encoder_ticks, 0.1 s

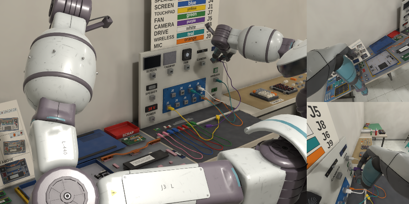R joints 129 49 -94 71 45 -84 130, 979 -554 281, 58 -6 -81, -9 -100 1, 0, tips 24 44 133, 27 71 135, 9 56 78. L joints 130 78 -57 110 87 -97 30, 609 461 482, 0 0 -100, -100 0 0, 119, tips 21 14 152, 30 -130 154, 6 -130 154. Torso joints 380. Base. Camera -397 959 887, 72 -58 -38, -63 -78 1
3510,2607,978,2850,2558,1097,3529,0,24,44,133,27,71,135,9,56,78,3528,2931,1405,3298,3032,939,2394,119,21,14,152,30,-130,154,6,-130,154,380,0,0,2048

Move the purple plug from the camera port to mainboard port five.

3530,2623,995,2864,2564,1074,3500,0,26,56,127,29,59,129,9,56,78,3528,2931,1404,3298,3032,939,2393,119,21,14,152,30,-130,154,6,-130,154,380,0,0,2048
